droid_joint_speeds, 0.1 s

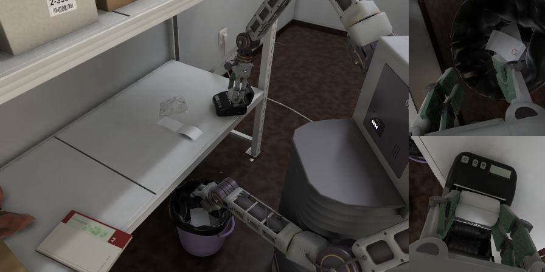R joints -27 134 -39 102 -7 24 -57, 386 -648 532, 16 5 -99, 13 -99 -3, 64. L joints 31 -1 -61 63 34 -43 97, 551 -212 337, 30 -55 -78, -64 49 -59, 60. Torso joints 25. Camera 580 620 1357, -3 -76 -65, -100 5 0

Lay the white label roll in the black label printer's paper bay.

[-0.18, -0.13, 0.12, -0.07, -0.05, -0.11, 0.02, 0.53, 0.00, 0.00, 0.00, 0.00, 0.00, 0.00, 0.00, 0.47, 0.000]
